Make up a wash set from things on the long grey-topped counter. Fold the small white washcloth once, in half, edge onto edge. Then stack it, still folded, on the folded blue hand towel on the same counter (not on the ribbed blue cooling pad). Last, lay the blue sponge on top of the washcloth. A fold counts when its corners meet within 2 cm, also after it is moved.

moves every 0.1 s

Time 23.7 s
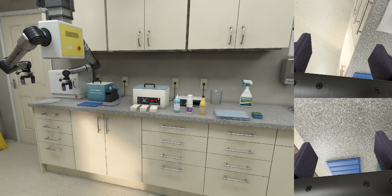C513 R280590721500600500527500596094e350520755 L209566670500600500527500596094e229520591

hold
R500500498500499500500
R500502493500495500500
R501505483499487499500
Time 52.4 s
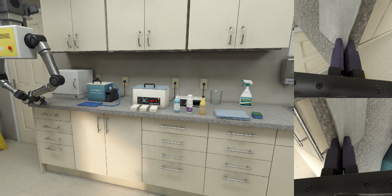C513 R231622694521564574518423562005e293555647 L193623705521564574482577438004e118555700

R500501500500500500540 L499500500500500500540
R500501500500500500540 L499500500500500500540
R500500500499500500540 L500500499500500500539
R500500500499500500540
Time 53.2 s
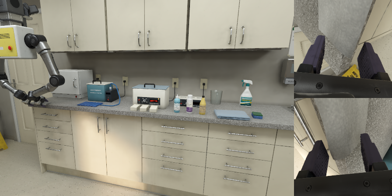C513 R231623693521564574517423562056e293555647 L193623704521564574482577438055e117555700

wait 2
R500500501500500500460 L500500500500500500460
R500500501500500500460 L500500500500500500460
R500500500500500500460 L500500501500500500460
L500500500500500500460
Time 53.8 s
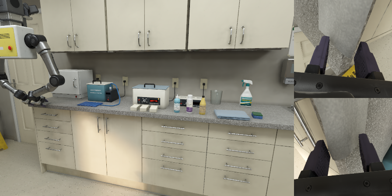C513 R231623694521564574517423562045e293555647 L193623704521564574482577438039e118555700

R500500500500500500460 L500499500500500500460
R500500500500500500460 L500500500500500500466
hold
L500500500
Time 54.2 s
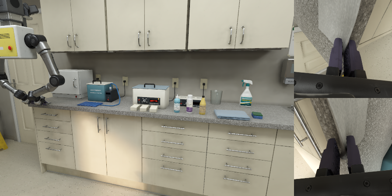C513 R231623694521564574517423562012e293555647 L193623705521564574482577438005e117555700

hold
hold
hold
hold
R500497500496500501500 L500496501497500501500
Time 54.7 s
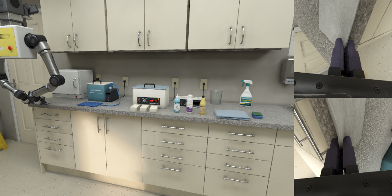C513 R231622694521564574517423562006e293555647 L193622704521565573482576438004e117554700

R501490502490500503500 L500489503491500503500
R502483505485500504500 L501482506486500504500
R502478507483500505500 L502478508483500505500
R503475510481500505500 L503475510481500505500
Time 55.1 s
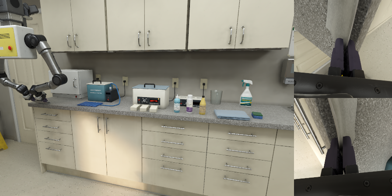C513 R232615696516580558522439577005e298553649 L194615707517580558478560423004e113552704

R504473512481500505500e516492518 L504473513481500505500e495491524
R504470516481500505500e515492523 L504470516481500506500e499491527
R505468518480501505500e513492524 L505468518481500506500e501491527
R506464519481500506500e511491525 L505464518481500506500e503490527
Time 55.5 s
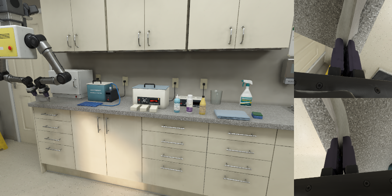C513 R234602703510594534526465590005e305550657 L196601713510593534474535410004e112548715

R506457520482500505500 L506458520482500505500e506490529
R507452521484500504500 L507452521484500504500e509490529
R506449520487500504500 L507449521487500504500e512490527
R506448519489500503500 L507448520489500504500e515490526
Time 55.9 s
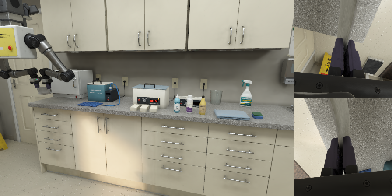C513 R236581711504599514527485595005e308546668 L199581722504599514472515405004e115544727

R507448519489500503500 L507449519490500504500e517489528
R506452519490500503500e505483539 L506452519490500503500e517483536
R505459516492500502500e511475543 L505459516492500502500e515475540
R504471512494500501500e510477534 L504471511494500502500e511477532
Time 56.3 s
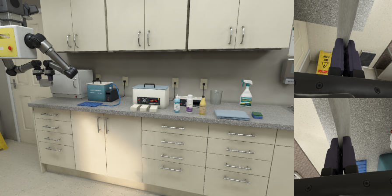C513 R239562719500600503527497596005e310539684 L201562730501600502472502404004e122537741

R502487505e505488516 L502487504e505488516
R500498499 L500498499
hold
hold
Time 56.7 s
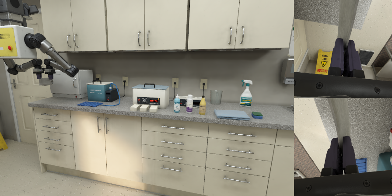C513 R239560719500600501527499596005e312535688 L201560730500600500472500404004e123534745

R500501500499500500500
hold
R500500500
hold
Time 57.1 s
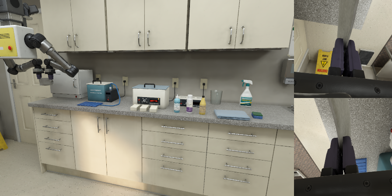C513 R239560719500600500527500596005e311536688 L201560730500600500472500404004e123534745

hold
hold
hold
hold
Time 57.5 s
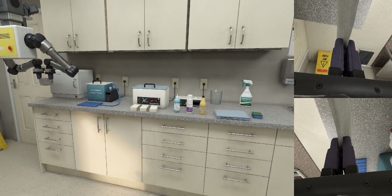C513 R239560719500600500527500596005e311535688 L201560730500600500472500404004e123534745

hold
hold
hold
hold
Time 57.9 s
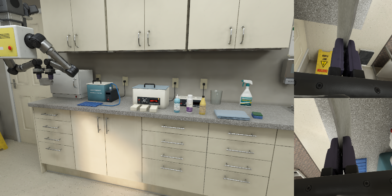C513 R239560719500600500527500596005e311535688 L201560730500600500472500404004e123534745

hold
hold
hold
hold
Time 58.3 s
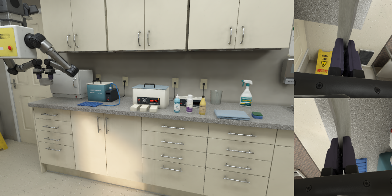C513 R239560719500600500527500596005e311535688 L201560730500600500472500404004e123534745

hold
hold
B500498500
B500496499
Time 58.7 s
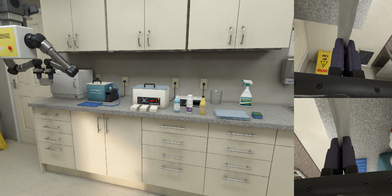C513 R239560719500600500527500596005e312535688 L202560730500600500472500404004e124534745

B500493497
B500489496
B501485495
L501500500 B501482493
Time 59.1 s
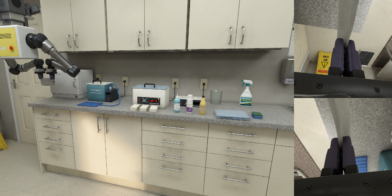C513 R245560717500600500528500596005e316535686 L207560729500600500471500404004e129534744

B500479492
B500476491
B501473490
B502470489
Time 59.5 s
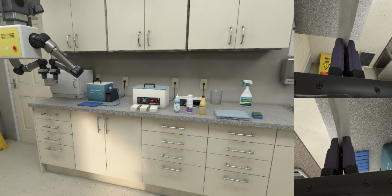C513 R257560713500600500531500595005e326535680 L220560726500600500468500405004e140534744

B502466488
B502463487
B502460485
B503457484
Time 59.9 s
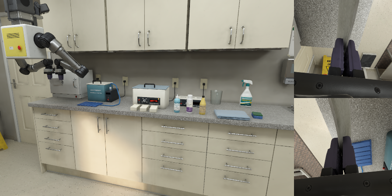C513 R275560707500600500535500594005e342535671 L238560721500600500465500406004e159534742

B504454484
B505452483
B506449482
B507446480
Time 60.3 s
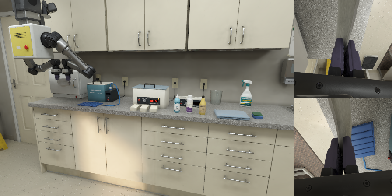C513 R295560700500600500539500592005e363535660 L258560716500600500461500408004e183534740

B508443480
R501500500500501500500 B509441479
R501500500 B510439479
B512437478
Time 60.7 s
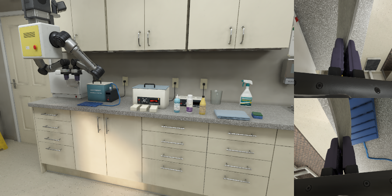C513 R326560689500600500545500589005e387535646 L291560707500600500454500411004e213534737

B513435477
B514433476
B517431475
B519430475
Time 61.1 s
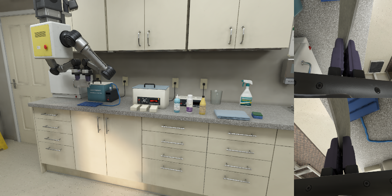C513 R358560678500600500552500586005e416535630 L324560698500600500448500414004e248534733

B519429475
B521429475
B523428474
B524427474
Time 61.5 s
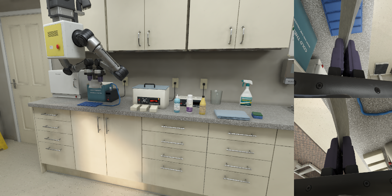C513 R392560665500600500558500582005e446535613 L360560688500600500442500419004e286534728

B526426474
B528427473
B530427473
B531428473
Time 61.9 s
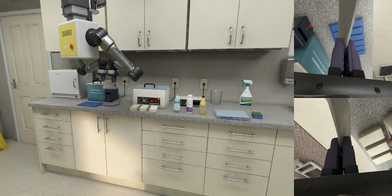C513 R427560651500600500564500577005e477535595 L397560676500600500436500423004e327534722

B532428473
B533429473
B535429474
B537431474
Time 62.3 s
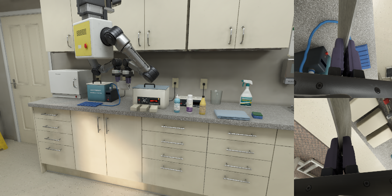C513 R462560637500600500570500572005e507535577 L434560664500600500430500429004e368534715

B537433474
B537434474
B539435474
B539438475
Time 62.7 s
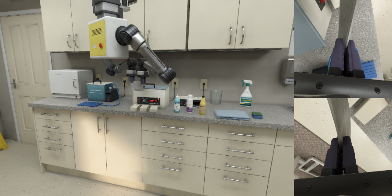C513 R496560623500600500575500566005e536535560 L470560653500600500425500434004e408534708

B539440475
B540442476
B540444476
B539446477
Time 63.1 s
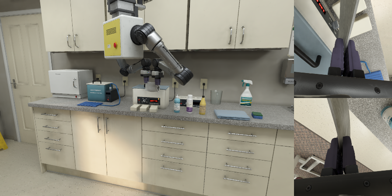C513 R526560610500600500580500560005e562535544 L502560642500600500420500440004e445534701

B539448478
B539451478
B538454479
B537456480
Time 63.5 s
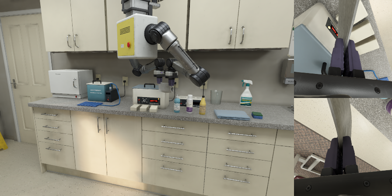C513 R553560599500600500583500555005e585535529 L531560632500600500417500445004e478534694

B536459481
B534461481
B533463482
B532466483
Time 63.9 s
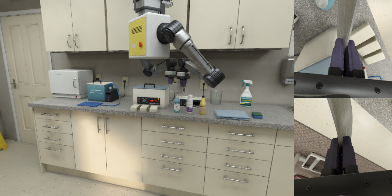C513 R575560589500600500586500551005e603535517 L555560623500600500414500450004e506534688

B530469485
B528472486
B527474487
B525476487
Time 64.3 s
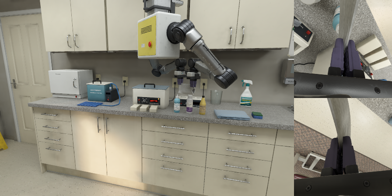C513 R592560582500600500588500547005e618535509 L573560616500600500412500453004e527534683

B523478488
B520481490
B518484491
B516486492
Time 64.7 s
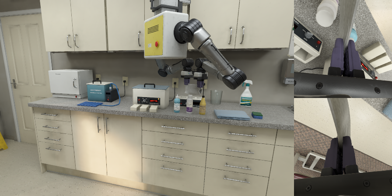C513 R603560576500600500590500544005e627535502 L585560612500600500410500456004e543534679

B514488493
B511490495
B508492496
B506495497
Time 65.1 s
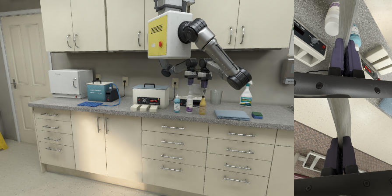C513 R608560574500600500590500543005e633535499 L591560609500600500410500457004e551534677

B504497498
hold
hold
hold
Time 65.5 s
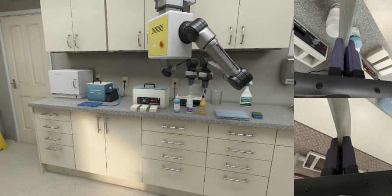C513 R609560573500600500590500543005e634535498 L593560609500600500410500457004e553534677

hold
hold
L500500500
hold
